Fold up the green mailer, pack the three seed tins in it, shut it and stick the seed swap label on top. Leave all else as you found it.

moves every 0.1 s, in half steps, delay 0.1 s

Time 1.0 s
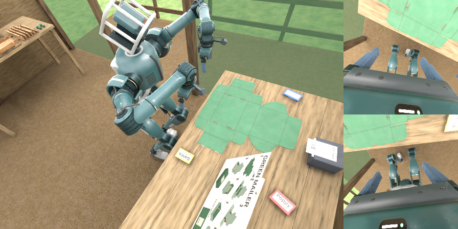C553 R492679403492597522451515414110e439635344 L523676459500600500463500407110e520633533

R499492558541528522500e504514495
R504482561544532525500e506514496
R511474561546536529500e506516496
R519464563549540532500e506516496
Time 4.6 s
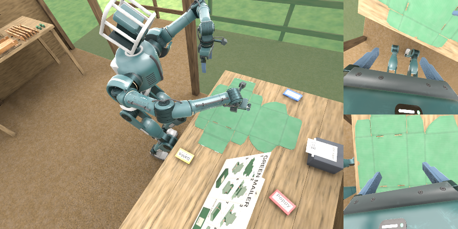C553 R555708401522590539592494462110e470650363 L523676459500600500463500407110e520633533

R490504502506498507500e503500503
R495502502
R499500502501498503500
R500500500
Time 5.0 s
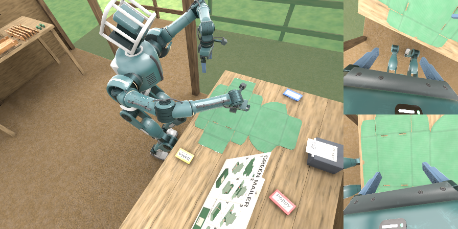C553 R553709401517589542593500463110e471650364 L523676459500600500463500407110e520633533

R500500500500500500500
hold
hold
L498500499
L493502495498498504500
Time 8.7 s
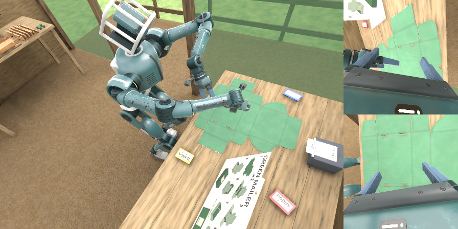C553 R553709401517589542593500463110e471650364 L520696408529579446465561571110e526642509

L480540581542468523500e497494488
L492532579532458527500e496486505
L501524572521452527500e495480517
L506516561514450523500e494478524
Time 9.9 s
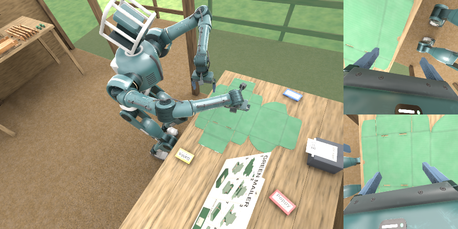C553 R553709401517589542593500463110e471650364 L517708441506600498407506537110e523635514

hold
B501503496
B504510489
B507518481
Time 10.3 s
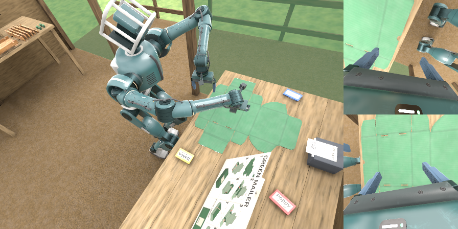C553 R553709401517589542593500462110e471650364 L517708440506600498408506538110e524635514

B510525474
B512529470
B512530469
B511528470
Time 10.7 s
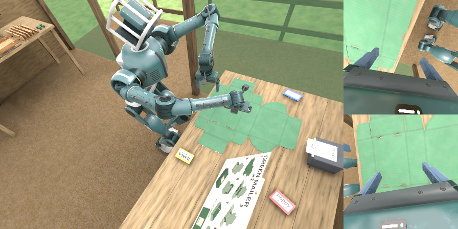C553 R556709399520589540589500455110e471650368 L523708441506600498411506545110e534635514

B510525473
B508518480
B504510489
hold
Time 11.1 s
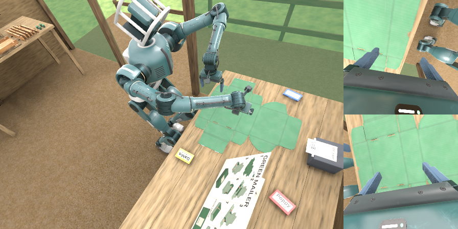C553 R558709397523589539586500449110e471650373 L529708441505600497414506551110e546635513

hold
hold
hold
hold
R510528517505500498480 L505540498500500500476
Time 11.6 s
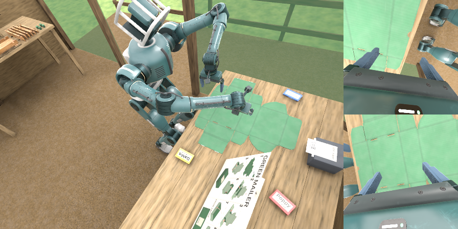C553 R558709396523589539586500449110e471650373 L528708441506600497414506551110e547635512

R520558535509502495500 L511582496
R524574541509502493500 L514600493e512548477
R523568538510502491500 L511592494e510546478
R522568540512500492500 L506570496e506534485
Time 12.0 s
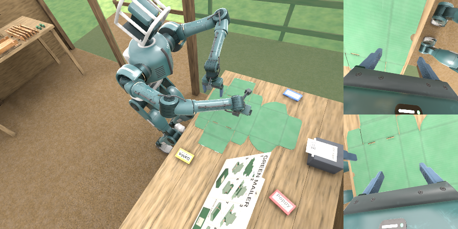C553 R561719402526586543585500448091e474657374 L530722440505600497414506551090e549642509

R523568538511500494500 L503548499
R517562527 L502526501
R509552515e514532517 L500508500
R504532506e504510511
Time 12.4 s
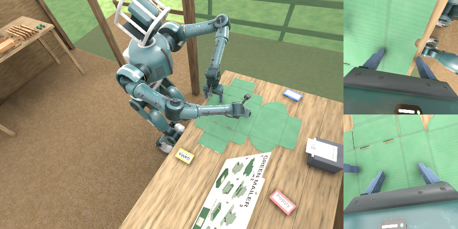C553 R566733410530582549586500448090e477669378 L531733440505600497414506551086e549648506

Re502510505
L500506500499500502500
hold
hold
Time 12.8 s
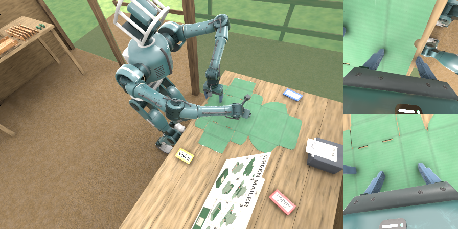C553 R566734410530581550585500448090e478669379 L531733440505600497415506552086e550648507

R492532503 L508506497
R486534503 L514506493
R486534503 L520506489
L523504488
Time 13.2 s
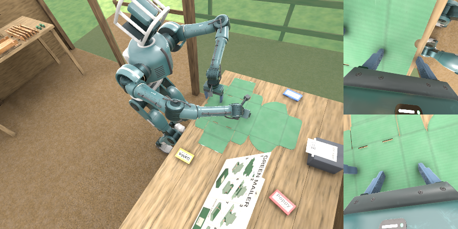C553 R566734410531581550585499447089e477669378 L532733440504600497415504552087e550649507

R488534503 L519500491
L513494495
L511486494
L511478494
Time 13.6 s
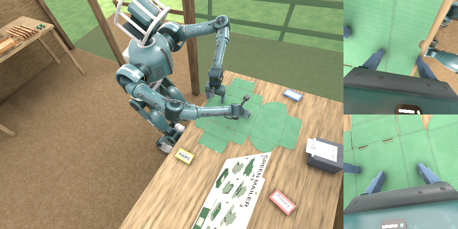C553 R566734410532580550585500447089e477669377 L534733439503600498415504552087e550649506

L515472491
L517466490
L523462488
L529460484e495476502
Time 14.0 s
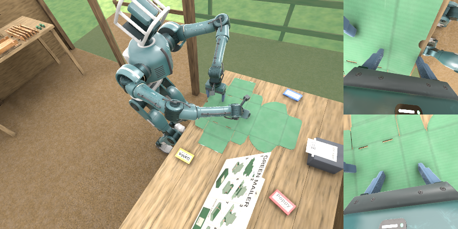C553 R566734410532580550585500447089e477669377 L534728438504600498415504552088e549647507

L540458478
L549458473496498494493
R490534502 L557466468493498491500
R491534500 L568478464491498490480
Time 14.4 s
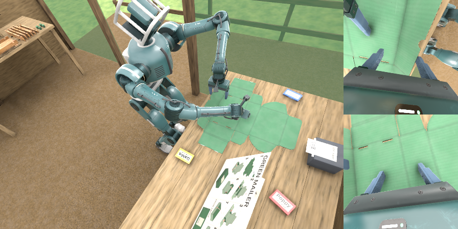C553 R566734410532580550585499447088e477669377 L539719435503600498415504552083e549643507

R494534499 L571498467487500494500
L567510477481502498477
R494534498 L559524484482502501500e511524520
L552540490485500504500e511532516
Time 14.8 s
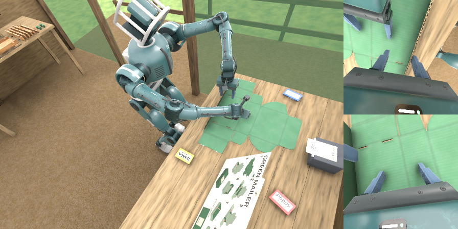C553 R566734410532580550585500447088e477669377 L551716429506599489415510551055e549646508

L541554491490500509500e509540508
L531558494492502509500
L519546497
L512536503
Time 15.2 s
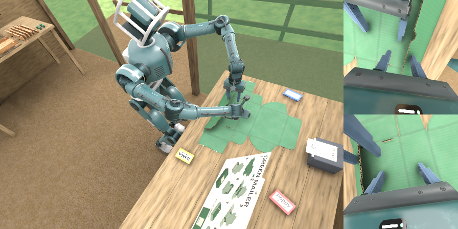C553 R566734410532581550585500447089e477670378 L559722427499598480415510551051e551652510

L497500516498500499500
L481464533494500499500
L471438546491502500500e501460572
L466432557491502500460e497458584
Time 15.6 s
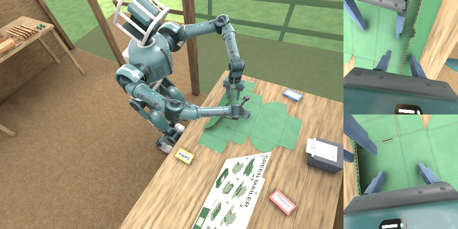C553 R566734410532580550585500447089e477669377 L557720430498598478414510551050e552651515

L464452567490502498460e493472591
L464476574485502494460e490488604
L461492579481502489464e483500615
L462502582480502487500e475512622
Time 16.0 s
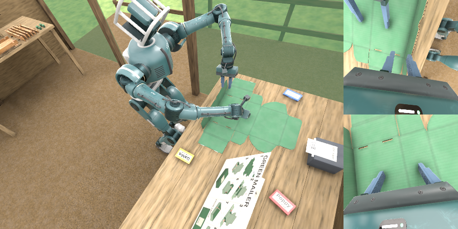C553 R566734410532581550585500447089e477669377 L549709445500595470415516551028e551645535

L471512581480504487500e466526618
L482522582480504487500
L497534582478504486500
L508538573480504487500
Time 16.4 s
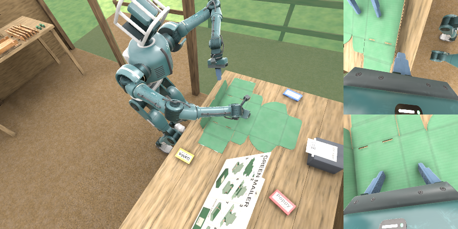C553 R566734410532580550585500447089e477669377 L542711463510588454419534548000e543651562

L509528545488504493500
hold
hold
hold
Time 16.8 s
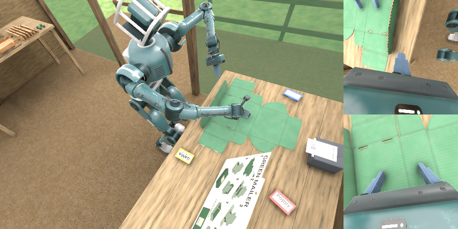C553 R566734410532581550585500447089e477669377 L543716473514582445423544546000e533659578

hold
L503502499
L505504498
hold
hold
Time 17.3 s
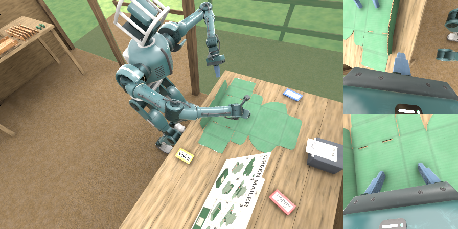C553 R566734410532581550585500447089e477669377 L543716473514583446423544546000e534659577

hold
L507528483
L512552468
L512560462500500500500
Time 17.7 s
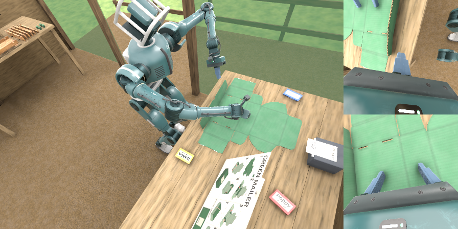C553 R566734410532581550585500447089e477669377 L544720471514583446423544546000e535659576

L515556465500498500500e535502450
L538534473504498506500
L563512479508500512500
L568500473511500520500
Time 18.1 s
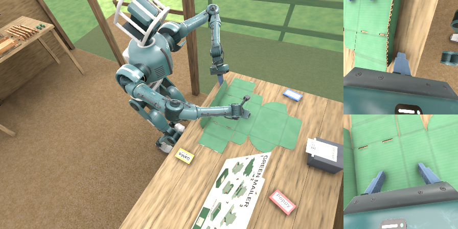C553 R566734410532581550585500447089e477669377 L550729464512584447421541547000e543659565

L561498461517500527500
L545496446518500529500
L529494434518500529500
L509492428517500527500
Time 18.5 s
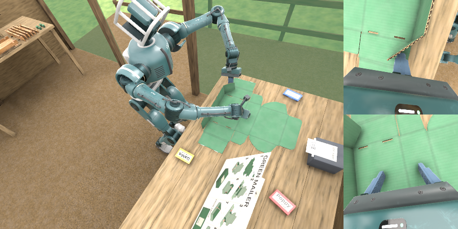C553 R566734410532581550585500447089e477669377 L561728455495590457416519550000e549656551

L491490426514500523500
L468496434510500517500e509496423
L450502444505498509500e504490441
L438510462501498503500e501492468
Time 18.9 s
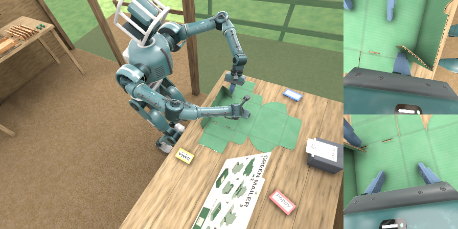C553 R566734410532581550585500447089e477669377 L557726440481592466414501552000e553656531

L434518480e500496485
L457516493e500498496
L494506498500498500500e500498496
L544498499504486502500e499494497
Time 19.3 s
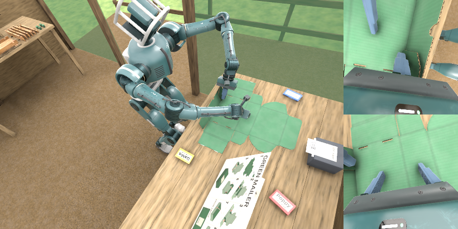C553 R566734410532581550585500447089e477669377 L546728437481592466414501551000e553655526

L585492504510470502500e499494497
L600486521519452502500e497486501
L594484540523440503540e497476503
L574486556524432506540e494470513
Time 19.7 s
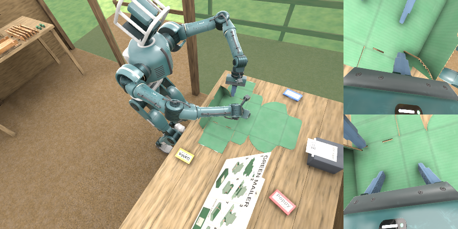C553 R566734410532581550585500447089e477669377 L563726440488595471403496526000e553653525

L554492567525428508540e493470521
L541496572525426508540
L535498574522424510540
L533506571520424509536e496498533
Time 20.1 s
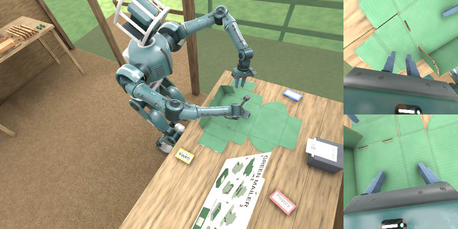C553 R566734410532581550585500447089e477669377 L574723455494598483405489471033e552647530

L537514566518422508500e500512530
L543528556517422505500e503528523
L545540543514428502500e505524504
L529546523508454501500e504520495
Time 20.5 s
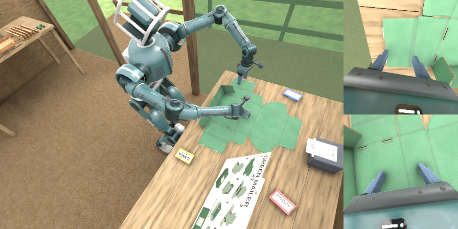C553 R566734410532581550585500447089e477669377 L582727468495600492438491422064e552649536

L511542505
L503528499
hold
hold
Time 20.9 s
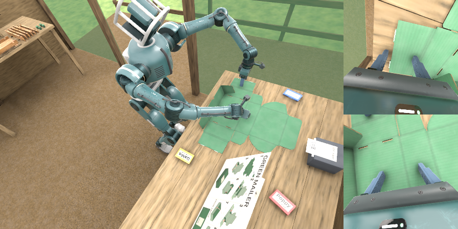C553 R566734410532581550585500447089e477669377 L584733470497600493449493414064e552653535

R498536504 L500512491
R499538506 L498510484
R501540507 L497508477
R501540507497498503500 L499506473
